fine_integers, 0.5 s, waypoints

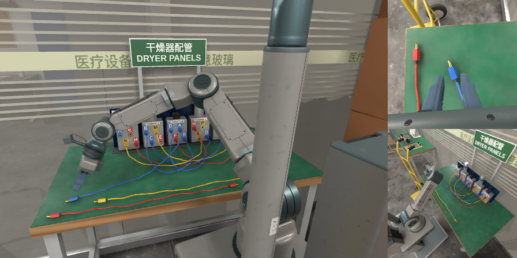R 484 460 65, 5 50 -86, 99 -11 0, 24. Camera -305 373 535, 85 -38 -36, -41 -91 1
48436,45980,6458,-20356,-18278,-5436,2363

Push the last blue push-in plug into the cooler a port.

48829,47314,1612,-17328,-20673,-4681,2363
